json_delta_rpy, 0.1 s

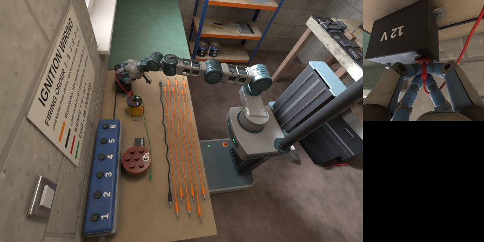R 755 -335 961, 70 -35 -63, 71 45 54, 8, tips 0 -16 161, 20 0 161, 0 12 159, -10 0 158. Base. Camera 638 479 1715, -20 -53 -83, -98 15 14

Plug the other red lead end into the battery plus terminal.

{"arm": {"position": {"x": 0.0, "y": 0.8, "z": -2.6}, "grip": 0.00, "middle": {"middle_x": 0.0, "middle_y": 8.9, "middle_z": 3.4}, "ring": {"ring_x": -8.1, "ring_y": 0.0, "ring_z": 3.4}}}
